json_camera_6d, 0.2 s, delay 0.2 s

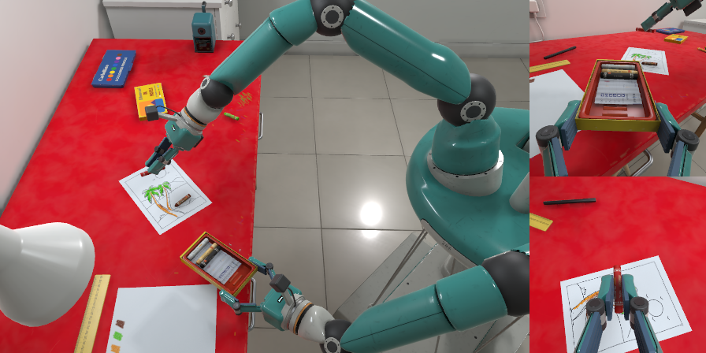R -257 -26 987, -66 68 32, -42 -69 58, 9. L -52 206 853, -79 -34 52, 60 -61 52, 78. Camera 843, 0 -64 -76
{"right": {"position": [-0.257, -0.026, 0.987], "rotation": [-0.615, -0.252, -0.747, -0.425, -0.692, 0.584], "gripper": 0.009}, "left": {"position": [-0.052, 0.206, 0.853], "rotation": [-0.141, -0.716, -0.683, 0.602, -0.610, 0.516], "gripper": 0.078}}

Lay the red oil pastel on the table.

{"right": {"position": [-0.276, -0.005, 1.048], "rotation": [-0.626, -0.270, -0.732, -0.392, -0.703, 0.594], "gripper": 0.007}, "left": {"position": [-0.052, 0.206, 0.853], "rotation": [-0.140, -0.716, -0.684, 0.602, -0.610, 0.515], "gripper": 0.072}}
